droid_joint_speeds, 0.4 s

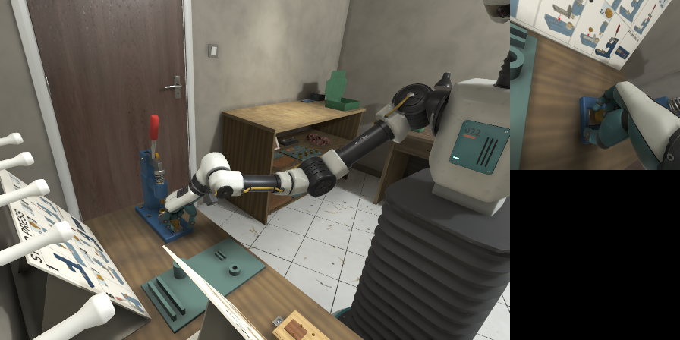R joints 40 24 62 4 -65 12, 604 -503 45, -6 -13 -99, 91 -41 0, 22, tips 14 21 124, 15 73 125, 6 43 74, -10 40 66, -21 39 60. Torso joints 292. Base. Camera 845 147 559, -56 -71 -42, -80 60 7

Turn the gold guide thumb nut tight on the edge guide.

[0.00, 0.08, -0.04, 0.10, 0.04, -0.05, 0.78, 0.000, 0.000, 0.000, 0.000, 0.000, 0.000, 0.000, 0.000, 0.000, 0.000, 0.000, 0.000, 0.000, 0.000, 0.000, 0.000, 0.000, 0.000, 0.000]
